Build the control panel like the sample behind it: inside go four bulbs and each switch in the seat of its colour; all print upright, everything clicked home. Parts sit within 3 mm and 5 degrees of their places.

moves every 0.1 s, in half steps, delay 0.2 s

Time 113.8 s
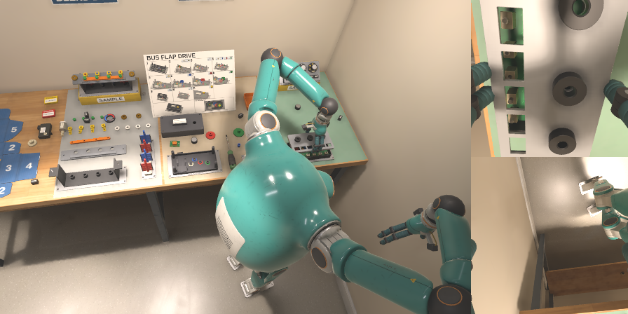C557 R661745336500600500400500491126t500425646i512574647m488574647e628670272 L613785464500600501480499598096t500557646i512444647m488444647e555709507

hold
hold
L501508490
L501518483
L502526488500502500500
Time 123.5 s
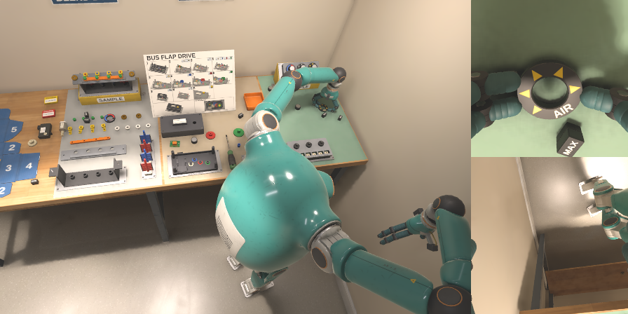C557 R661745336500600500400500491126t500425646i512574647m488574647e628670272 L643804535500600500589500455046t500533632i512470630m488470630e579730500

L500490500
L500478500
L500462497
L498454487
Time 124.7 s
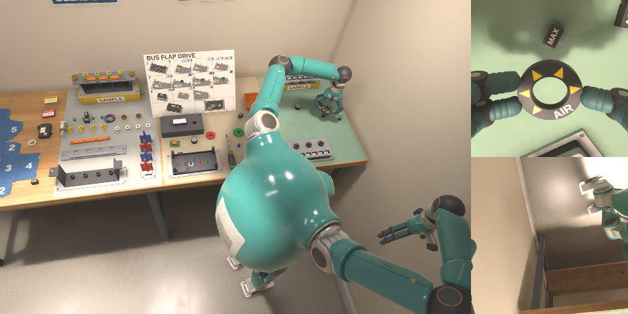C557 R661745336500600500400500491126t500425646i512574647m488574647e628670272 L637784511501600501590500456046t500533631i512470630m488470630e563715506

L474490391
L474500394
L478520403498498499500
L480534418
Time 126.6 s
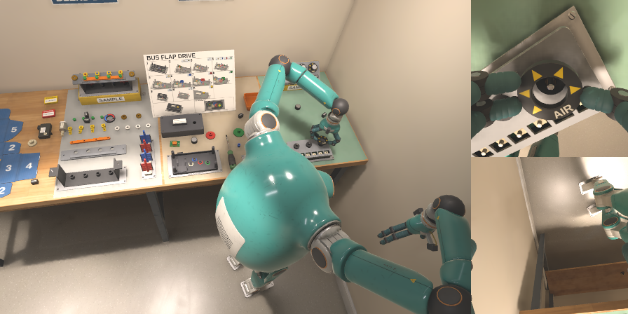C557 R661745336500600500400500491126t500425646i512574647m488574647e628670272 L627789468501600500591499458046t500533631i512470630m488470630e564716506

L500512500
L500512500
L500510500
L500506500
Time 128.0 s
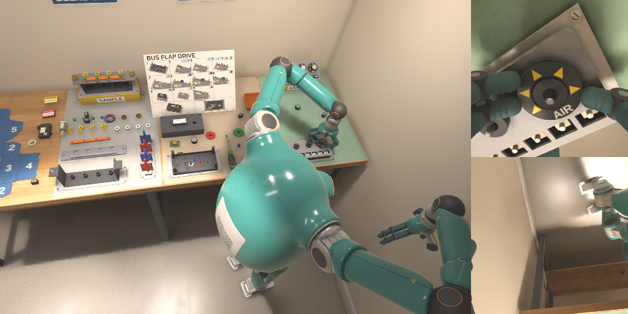C557 R661745336500600500400500491126t500425646i512574647m488574647e628670272 L627795468500600500591499458047t500533631i512470631m488470631e565718505

Lt500502503i500498501m500498501
hold
hold
Lt500503501
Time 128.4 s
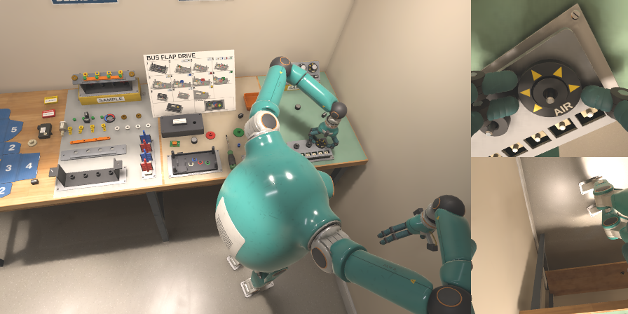C557 R661745336500600500400500491126t500425646i512574647m488574647e628670272 L627795468501600500591499458050t500534634i512467632m488467632e565718506

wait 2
L500492500t500503500
L502480501t500502499
L506468505502494501500t500500498i500498502m500498502
L514464509502488501500t500500501i500496505m500496505
L534464521500484500500
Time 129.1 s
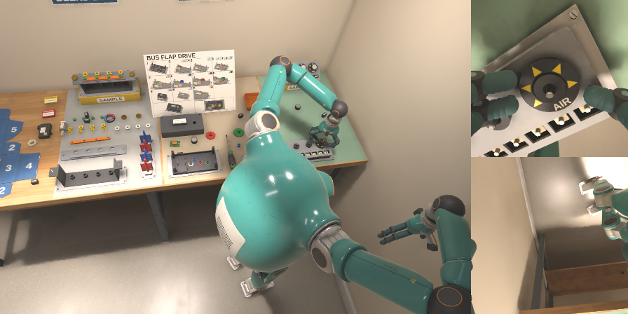C557 R661745336500600500400500491126t500425646i512574647m488574647e628671272 L628792468500600500591499458052t500537633i512467632m488467632e565717506

L554470532500484500500t500501502
L563478540500484500500
L563486540500482500500
L552492534500482500500t500501500
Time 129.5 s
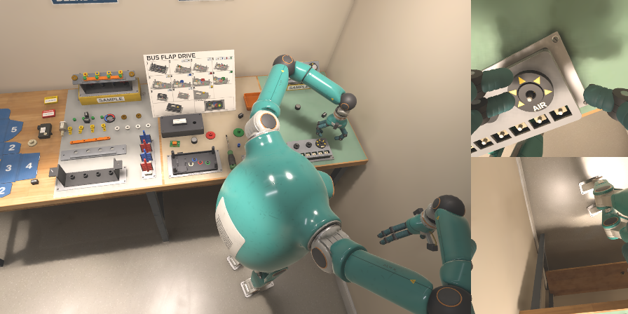C557 R661745336500600500400500491126t500425646i512574647m488574647e628670272 L636785473500600500595500469057t500537635i512463637m488463636e568714504

L539496525502484501500t500501501
L521500512
hold
L499500502501500498500
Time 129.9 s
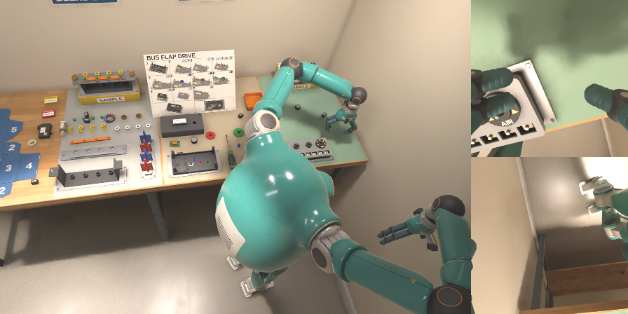C557 R661745336500600500400500491126t500425646i512574647m488574647e628670272 L646783480499600500598501481058t500538636i512463637m488463637e575715502

L499500502
B499500501
B495502511
B487506528
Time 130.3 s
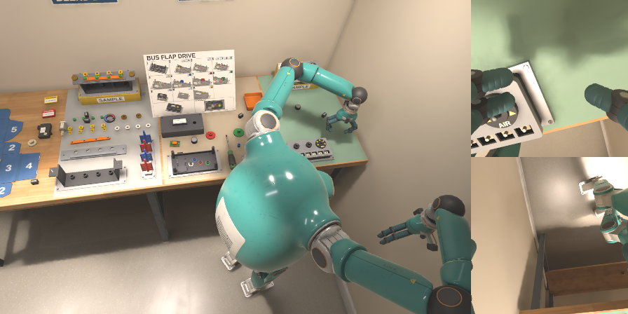C557 R661745336500600500400500491126t500425646i512574647m488574647e628670272 L646783480500600500598500481058t500538636i512463637m488463637e576715502

B479509545
B472512556
B470512559
B473511555
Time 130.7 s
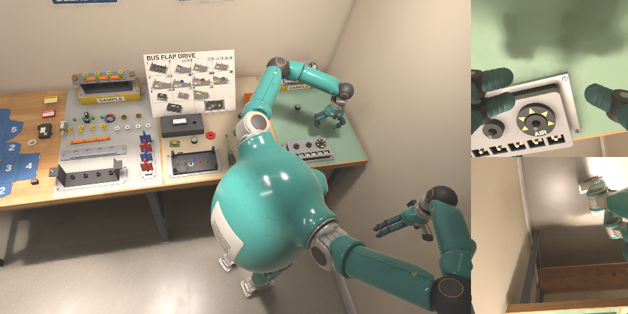C557 R658745346499600500402499481126t500425646i512574647m488574647e630671276 L629783488500600500600500490058t500538636i512463637m488463637e561716502

B480509543
B488505525
B494503512
B494505516
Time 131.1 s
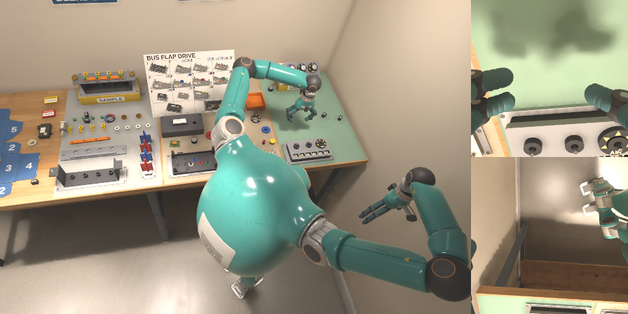C557 R648745359500600500406500467126t500425646i512574647m488574647e632670287 L598783495500600500600500505058t500538636i512463637m488463637e527715499

B487511533
B479516550
B474519558
B474519558
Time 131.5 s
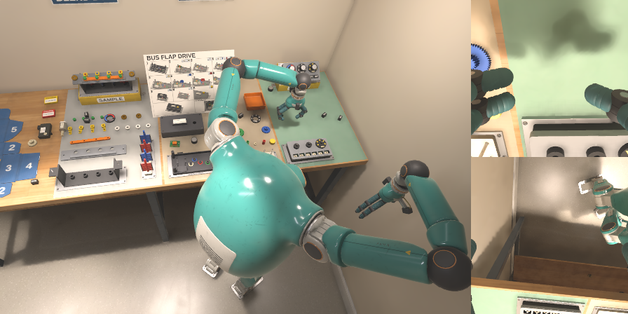C557 R645746366499600500408499460126t500425646i512574647m488574647e632671293 L585784498499600500599501513058t500538636i512463637m488463637e514716497

B478516550
B485511535
B494505516
hold
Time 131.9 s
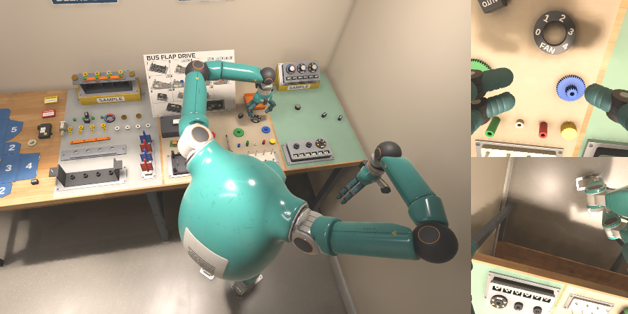C557 R630745381500600500416500446126t500425646i512574647m488574647e631670307 L550783501500600500596500529058t500538636i512463637m488463637e480715488

hold
hold
hold
hold
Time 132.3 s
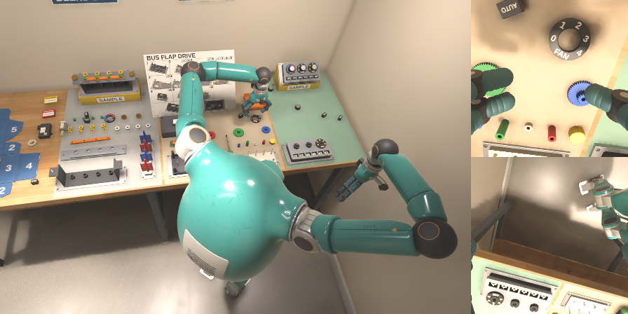C557 R629745382500600500417500444126t500425646i512574647m488574647e630670309 L548783502500600500595500530058t500538636i512463637m488463637e475716487

hold
hold
L505510512500494500500
L508520522500486500500
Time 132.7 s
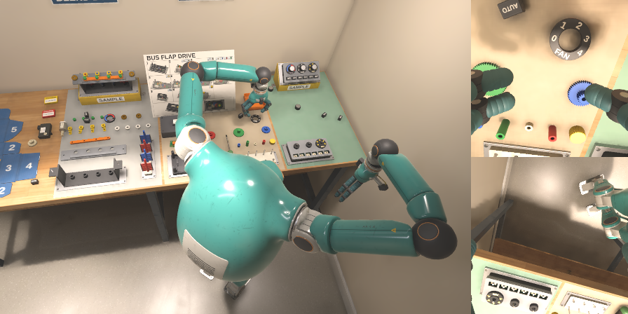C557 R629745382500600500417500444126t500425646i512574647m488574647e630670309 L547783502500600500595500530058t500538636i512463637m488463637e475715487

L508532528500484500500
L510540529500484500500
L509536526500484500500
L508524522500486500500
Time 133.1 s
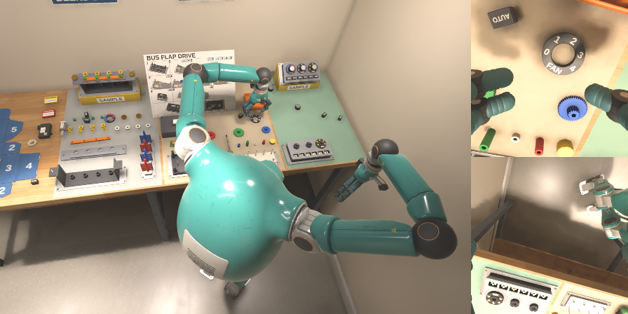C557 R629745382500600500417500444126t500425646i512574647m488574647e630670309 L549788506500600500592500539058t500538636i512463637m488463637e477718487

L505512512501492498500
L502504504
hold
hold
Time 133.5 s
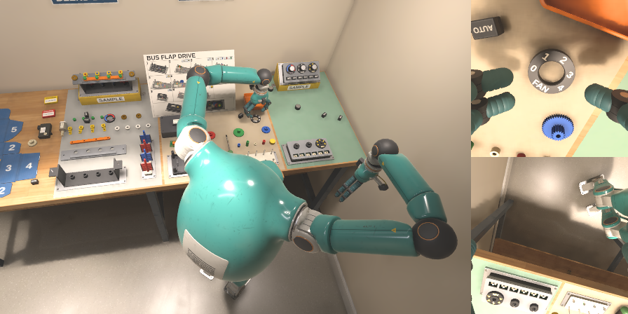C557 R629745382500600500417500444126t500425646i512574647m488574647e630670309 L550793510500600500589500546058t500538636i512463637m488463637e481721487

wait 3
L503498500
hold
L501500498
hold
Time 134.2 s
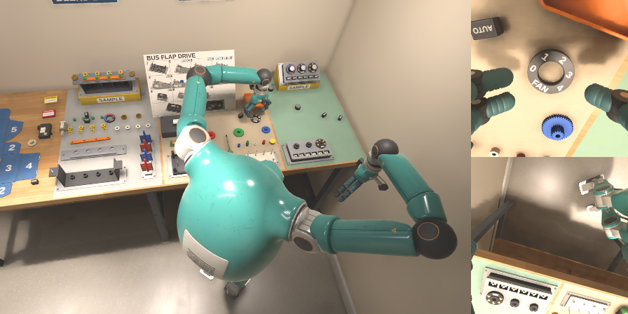C557 R629745382500600500417500444126t500425646i512574647m488574647e630670309 L551793510500600500589500546058t500538636i512463637m488463637e480721487

hold
L500516500
L501532498
L503540497
L503540497
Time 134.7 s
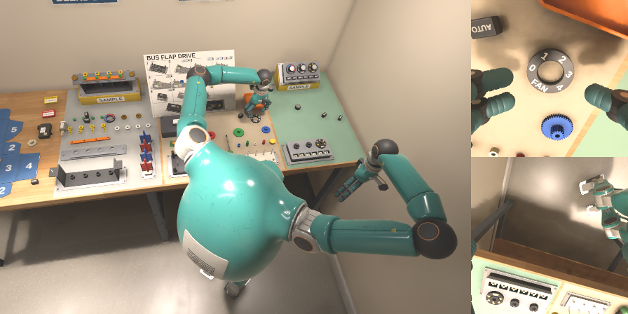C557 R629745382500600500417500444126t500425646i512574647m488574647e630670309 L551794510500600500589500546058t500538636i512463637m488463637e481722487

L503536497
L500528500500498500500
L500516500
hold
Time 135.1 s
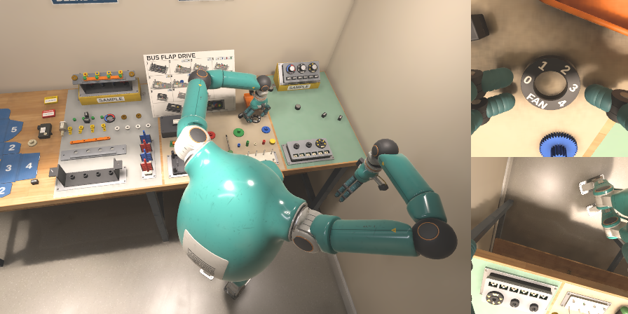C557 R629745382500600500417500444126t500425646i512574647m488574647e630671309 L551802510500600500589500546058t500538636i512463637m488463637e482726487

hold
Lt500496495i500505494m500505494
Lt500495494
Li500505495m500505495
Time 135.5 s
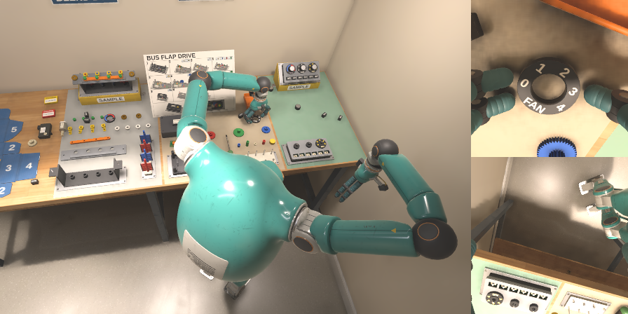C557 R629745382500600500417500444126t500425646i512574647m488574647e630670309 L551803510501600500589499547057t500537635i512463636m488463636e482727487

Li500504498m500504498
Lt500502503i500499500m500504500
Lt500501505i500501500m500501500
L500500500t500498503i500502499m500501499
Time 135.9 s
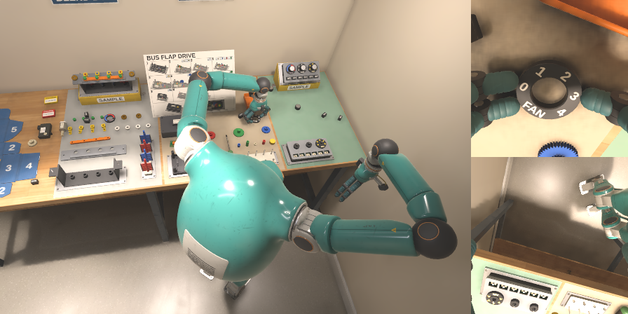C557 R629745382500600500417500444126t500425646i512574647m488574647e631671309 L551805510500600500588500547048t500533629i512469631m488469631e482727487

Lt500497501
Lt500495497i500504499m500503499
Lt500496497i500503500m500503500
hold
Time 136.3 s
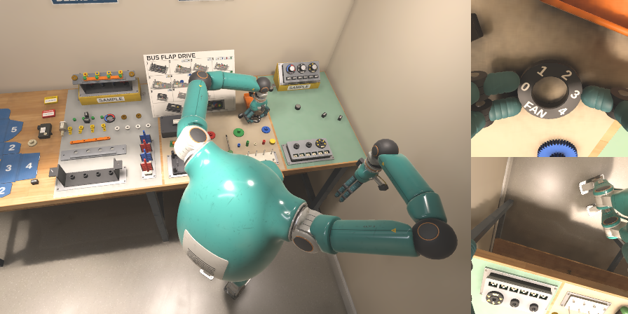C557 R629745382500600500417500444126t500425646i512574647m488574647e630670309 L551804510500600500588500547047t500534633i512470630m488470630e482727487

hold
hold
L500490500
L502478501
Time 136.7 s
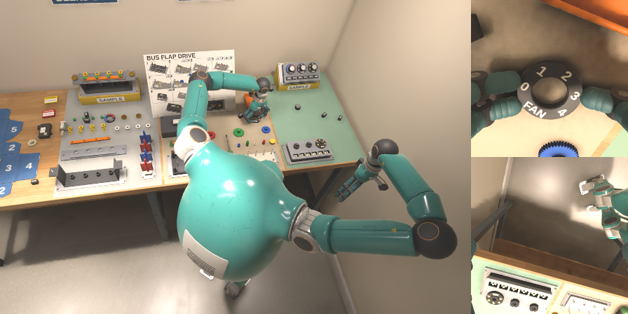C557 R629745382500600500417500444126t500425646i512574647m488574647e630671309 L551804510500600500588500547046t500533631i512470631m488470631e482727487

L503466500500498500500
L507458495500496500500t500497498m500504499
L525452482500492500500
L547448466500490500500
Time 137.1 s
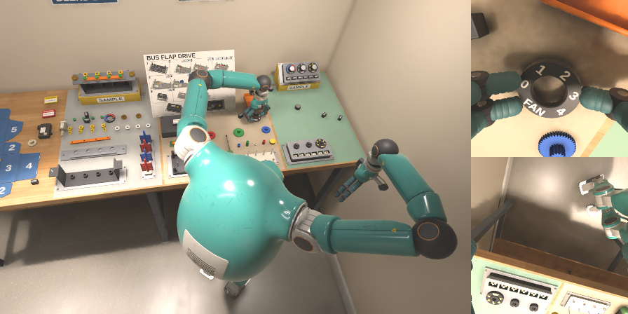C557 R629745382500600500417500444126t500425646i512574647m488574647e630671309 L551800509500600500588500547045t500532631i512471631m488471631e482725487

L564454452499490502500
L576458444500490500500
L582464441500490500500
L583468439500490500500
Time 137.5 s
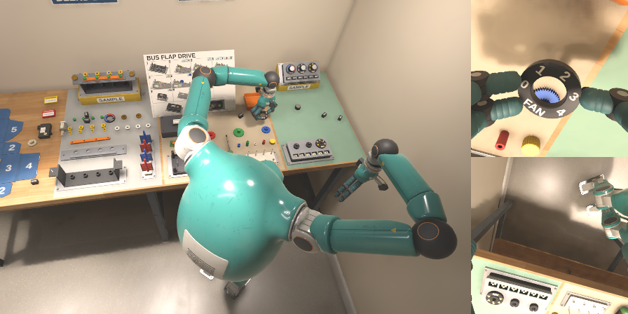C557 R629745382500600500417500444126t500425646i512574647m488574647e630670309 L560790503500600500585500553044t500532629i512471631m488471631e488721487

L586474439500488500500
L586478439500488500500
L584484438500490500500e581488469
L584488438501490498500
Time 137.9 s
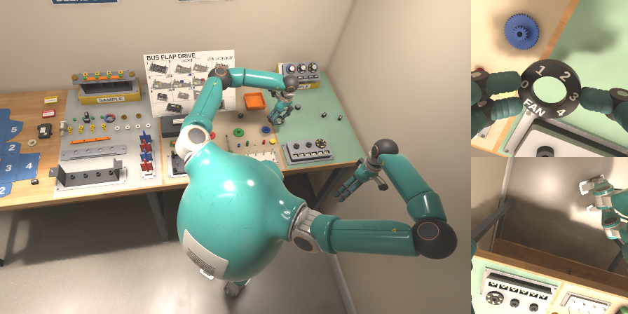C557 R629745382500600500417500444126t500425646i512574647m488574647e630670309 L578783490500600500580500560044t500532629i512471631m488471631e504719484

L586496439501490498500
L583508439500490500500
L575522446500488500500
L562534455501488498500
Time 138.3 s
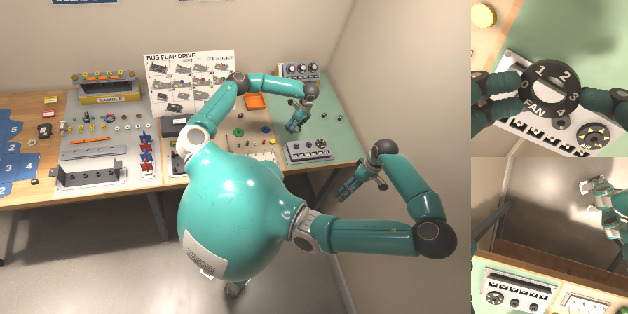C557 R629745382500600500417500444126t500425646i512574647m488574647e630670309 L597780476500600500575500566044t500532629i512471631m488471631e522717476

L543540468501490498500
L525536482500492497500
L512522492500494497500
hold
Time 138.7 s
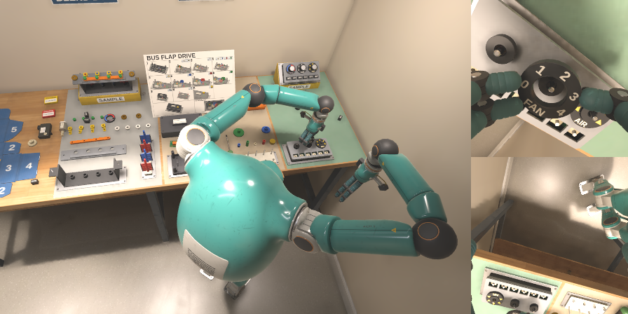C557 R629745382500600500417500444126t500425646i512574647m488574647e630670309 L610786466500600500570500572044t500532629i512471631m488471631e536721466

L500500500500500500500
hold
hold
L501510498
L503518497
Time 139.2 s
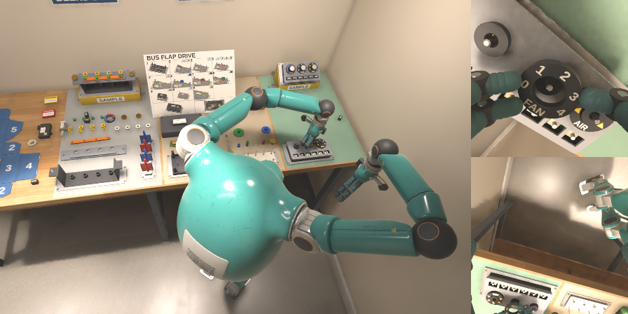C557 R629745382500600500417500444126t500425646i512574647m488574647e630670309 L612789465501600500568500574044t500532629i512471631m488471631e537723465

L503520497
L501514498
L500510500
L500510500
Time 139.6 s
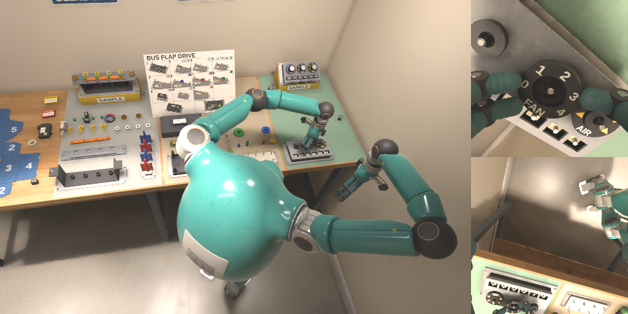C557 R629745382500600500417500444126t500425646i512574647m488574647e630670309 L612792465501600500568500574044t500532629i512471631m488471631e538725464

hold
hold
L500500500
hold
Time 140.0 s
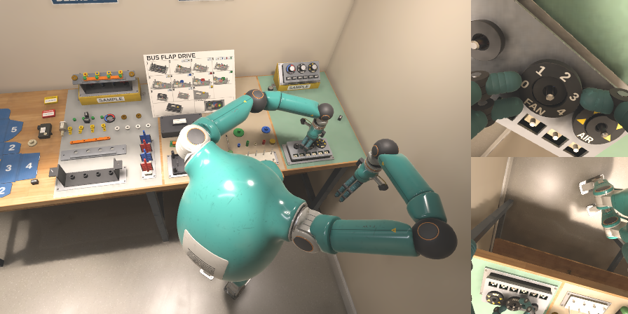C557 R629745382500600500417500444126t500425646i512574647m488574647e630670309 L612794465501600500568500574044t500532629i512471631m488471631e538726464

hold
L500504500
L500506500t500498500m500503499
L500506500t500499500i500501500m500501500
Lt500501500i500499500m500499500
Lt500502499i500497500m500497500
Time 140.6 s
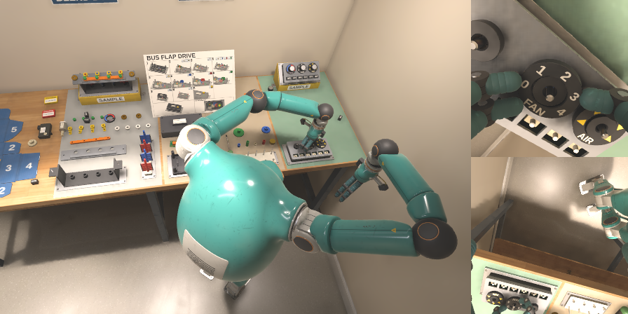C557 R629745382500600500417500444126t500425646i512574647m488574647e630670309 L612794465501600500568500574044t500532629i512471631m488471631e538726464

Lt500503501i500496502m500496501
Lt500503503i500495504m500495503
Lt500502502i500497503
Lt500500501
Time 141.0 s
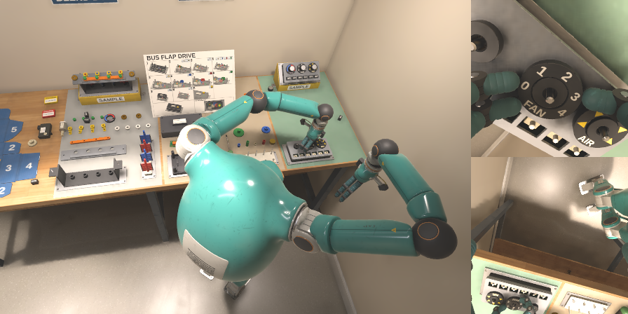C557 R629745382500600500417500444126t500425646i512574647m488574647e630670309 L612795465501600500568500574049t500535629i512469631m488469631e538726464

Lt500500501m500499501
hold
Li500499501
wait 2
L500490500
L498476499t500502503i500497504m500497504
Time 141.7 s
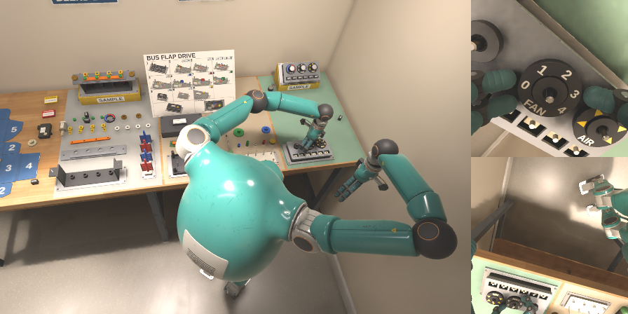C557 R629745382500600500417500444126t500425646i512574647m488574647e630670309 L612795465501600500568500574053t500536633i512466634m488466634e538726464

L493460502500494500500i500497503m500498503
L481450504500486500500t500500502
L454446511500484500500t500500501
L429448516500484500500i500501500
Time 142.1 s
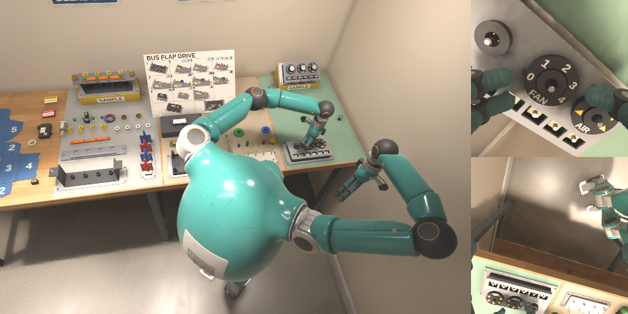C557 R629745382500600500417500444126t500425646i512574647m488574647e630670309 L611789465501600500565500576058t500538635i512463637m488463637e537723465

L407454521500484500500
L397462520499484502500
L393470522499484502500
L393476522499484502500
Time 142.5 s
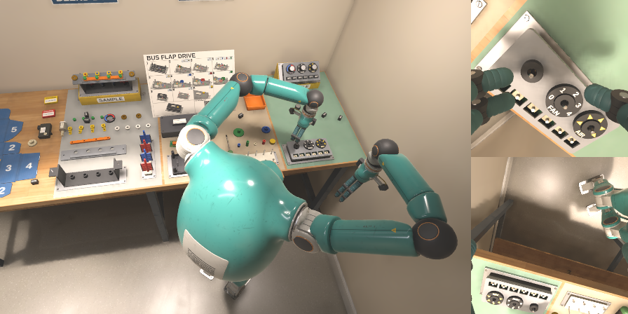C557 R629745382500600500417500444126t500425646i512574647m488574647e630670309 L595778469501600501556499583058t500538636i512463637m488463637e523716475

L390482522499484502500
L388484521499484502500
L388486521499484502500
L390488522499486502500
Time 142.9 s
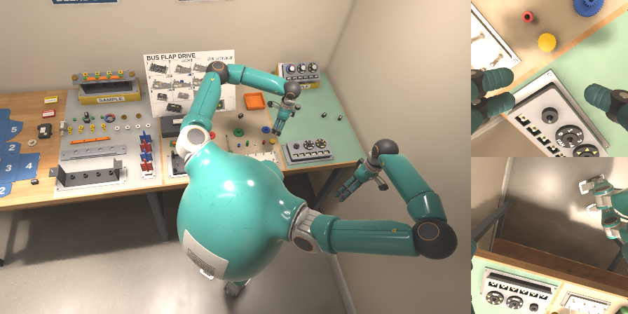C557 R629745382500600500417500444126t500425646i512574647m488574647e630671309 L571773473501600501545499589057t500538636i512463637m488463637e500711484

L390490522499486502500
L389494519499484502500
L389494519499484502500
L388494521499484502500
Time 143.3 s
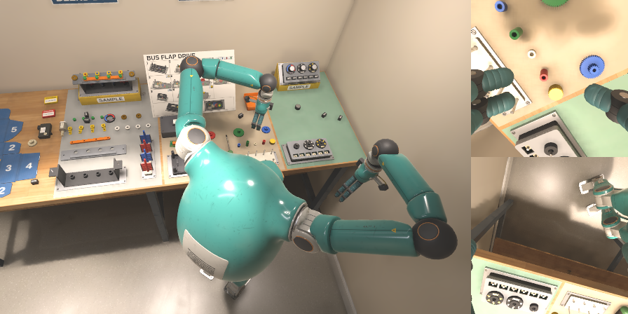C557 R629745382500600500417500444126t500425646i512574647m488574647e630671309 L547770478501600500535499594057t500538636i512463637m488463637e475708486

L389496519499484502500e393476459
L388498518499484502500
L388498518500484500500
L387498519500484500500
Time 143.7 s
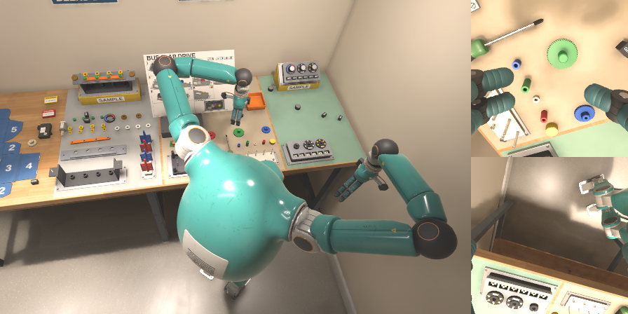C557 R629745382500600500417500444126t500425646i512574647m488574647e631671309 L523770482501600500523500597057t500538636i512463637m488463637e451705479

L389498519499484502500
L389500519499486502500
L391502518500486500500
L388504518502484501500
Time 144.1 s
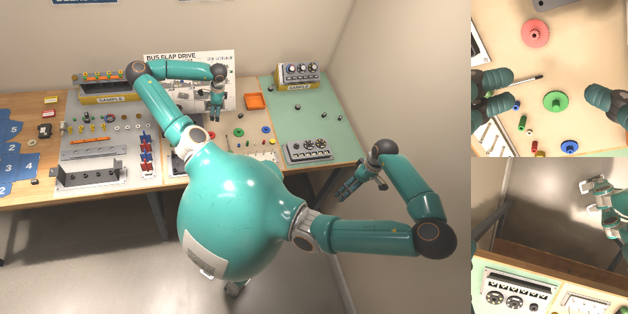C557 R629745382500600500417500444126t500425646i512574647m488574647e631671309 L498769486501600500511500599057t500538636i512463637m488463637e430700465

L388504515500484503500
L389504516499484502500
L389506516500484500500e469486432
L388508515500484500500e474490438
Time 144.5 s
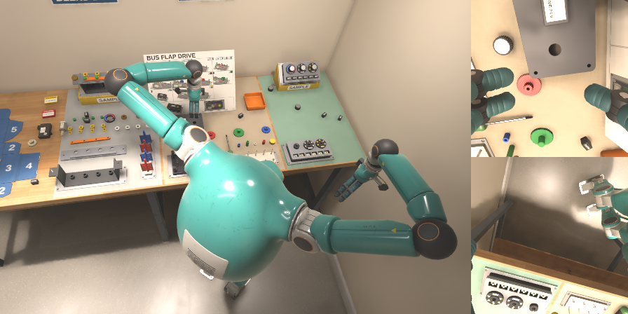C557 R629745382500600500417500444126t500425646i512574647m488574647e631671309 L474770489501600500500500600057t500538636i512463637m488463637e417695447

L389508513500484500500e480490446
L388508515502484501500e486490454
L386512514500484503500e491492464
L387512512499484502500e494496474
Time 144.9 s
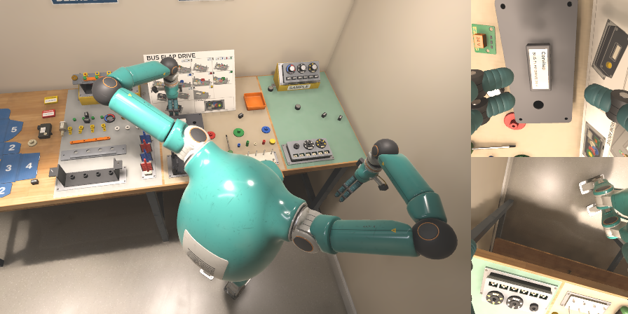C557 R629745382500600500417500444126t500425646i512574647m488574647e630670309 L449772493501600500488500599057t500538636i512463637m488463637e411692433

L389514511500484500500e494498479
L390516509502484501500e496500486
L390518509502484501500e498504496
L390520509500484500500e499508504
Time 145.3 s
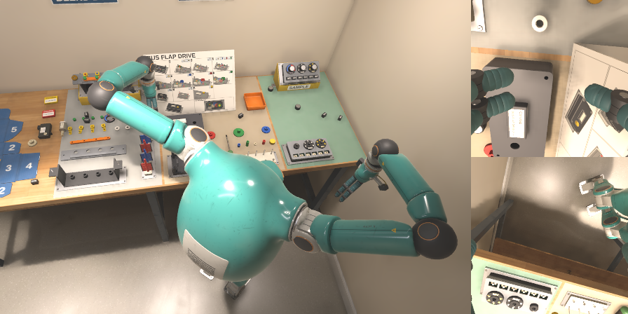C557 R629745382500600500417500444126t500425646i512574647m488574647e630670309 L425774495501600500476500597057t500538636i512463637m488463637e409691427

L389524508500484503500e500510513
L391528505500486503500e499514520
L392534503500486500500
L397538504500484500500
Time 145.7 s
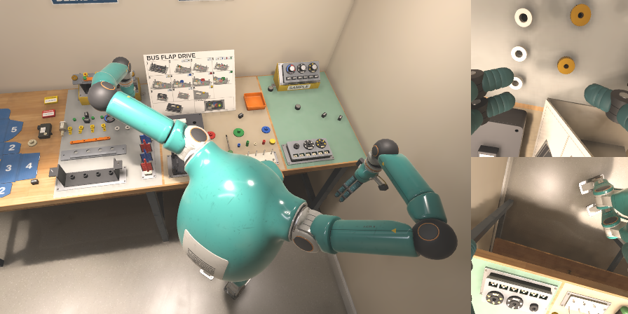C557 R629745382500600500417500444126t500425646i512574647m488574647e631671309 L400779497500600500464500593057t500538636i512463637m488463637e409693428

L404544502500484503500
L415544504500484503500
L435536503502484501500
L452528504502484501500
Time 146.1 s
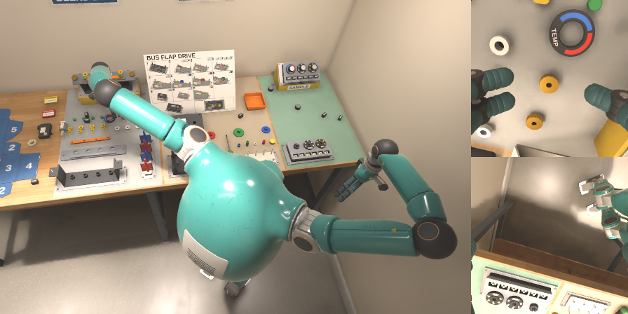C557 R629745382500600500417500444126t500425646i512574647m488574647e630670309 L379788497501600499454501589057t500538636i512463637m488463637e410697436

L472516502
hold
hold
L501500498
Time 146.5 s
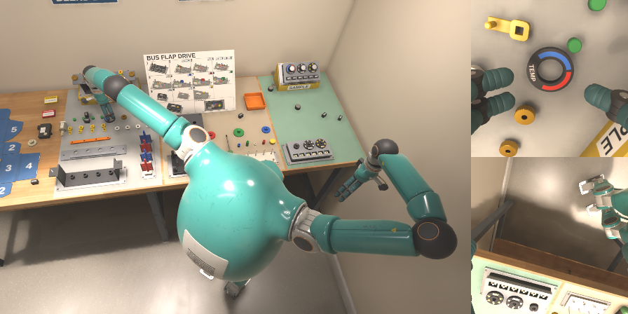C557 R629745382500600500417500444126t500425646i512574647m488574647e630670309 L370793498500600500447500585057t500538636i512463637m488463637e414702447

hold
L500502500
L502516501
L502530501
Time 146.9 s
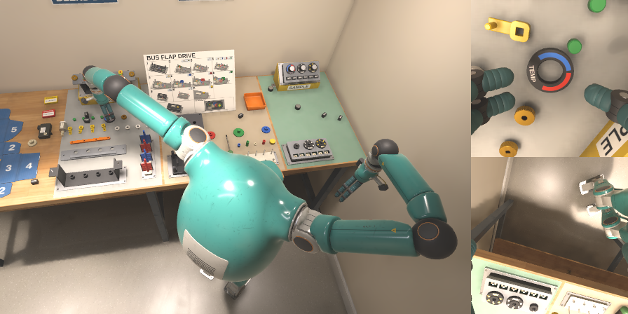C557 R629745382500600500417500444126t500425646i512574647m488574647e630670309 L370793498500600500447500585057t500538636i512463637m488463637e414702447

L502538501
L502540501
L500536500
L500528500e507516514
